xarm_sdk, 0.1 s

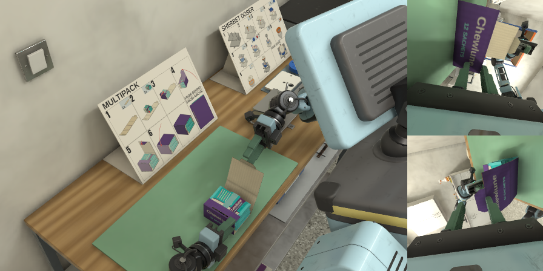R 462 -67 176, -2 93 -38, 0 -38 -93, 45. L 416 90 59, -1 -98 -18, 0 -18 98, 24. Base. Camera 72 658 1017, 45 -58 -68, -80 -61 0
right.set_servo_cartesian([461.6, -67.1, 175.6, -112.1, 0.6, 0.9])
right.set_gripper_position(346)
left.set_servo_cartesian([416.1, 89.9, 59.1, 100.3, -0.1, -0.3])
left.set_gripper_position(187)
base.move(0.0, 0.0, 0.0)

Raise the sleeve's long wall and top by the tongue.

right.set_servo_cartesian([462.3, -44.5, 167.1, -108.9, 0.4, 0.8])
left.set_servo_cartesian([415.7, 90.9, 51.3, 101.7, 0.3, -0.3])
left.set_gripper_position(172)
